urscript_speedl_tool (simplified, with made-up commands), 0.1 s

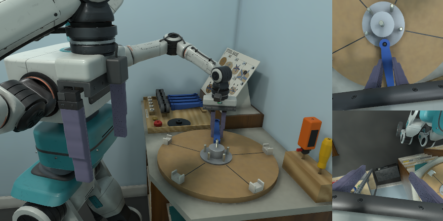R -104 227 367, 0 100 0, 22 0 98, 128. L 216 500 929, 1 100 0, -99 1 17, 26. Base. Camera 1350, 0 39 92, 100 0 0

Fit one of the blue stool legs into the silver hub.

right: speedl(in_tool([0.000, 0.000, 0.000, 0.00, 0.00, 0.00]), a=5)
right: rq_move(0)
left: speedl(in_tool([0.000, 0.000, 0.026, 0.00, 0.00, 0.00]), a=5)
left: rq_move(255)
set_base([0.000, 0.000, 0.00])
